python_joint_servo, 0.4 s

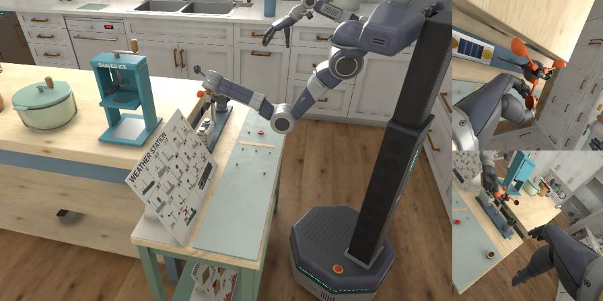R joints 40 74 -64 81 86 -68 -22, 584 -116 1122, 10 14 -99, 57 80 17, 96, tips 15 -12 123, 21 106 124, 4 106 125, -13 107 122, -28 104 102. L joints 30 40 -3 69 52 -100 73, 579 243 1027, 17 -98 -14, -40 -20 90, 27, tips 15 -26 124, 24 -67 126, 6 -69 125, -10 -43 56, -22 -42 51. Torso joints 658. Base. Camera -353 1214 1705, 56 -57 -61, -73 -69 -2
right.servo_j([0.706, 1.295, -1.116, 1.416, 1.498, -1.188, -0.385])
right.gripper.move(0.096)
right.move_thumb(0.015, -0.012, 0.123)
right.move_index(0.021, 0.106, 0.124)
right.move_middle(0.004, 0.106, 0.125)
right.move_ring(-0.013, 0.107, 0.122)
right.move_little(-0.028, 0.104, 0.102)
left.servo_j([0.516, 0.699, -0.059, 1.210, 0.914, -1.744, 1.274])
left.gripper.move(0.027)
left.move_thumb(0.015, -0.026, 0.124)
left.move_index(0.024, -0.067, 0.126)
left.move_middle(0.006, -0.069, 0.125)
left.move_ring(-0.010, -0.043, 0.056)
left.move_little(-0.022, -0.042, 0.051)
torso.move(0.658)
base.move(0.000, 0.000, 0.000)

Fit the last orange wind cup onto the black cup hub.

left.servo_j([0.515, 0.688, -0.061, 1.219, 0.907, -1.731, 1.270])
left.gripper.move(0.012)
left.move_thumb(0.016, -0.044, 0.119)
left.move_index(0.023, -0.059, 0.123)
left.move_middle(0.005, -0.060, 0.122)
left.move_ring(-0.011, -0.043, 0.056)
left.move_little(-0.021, -0.041, 0.052)
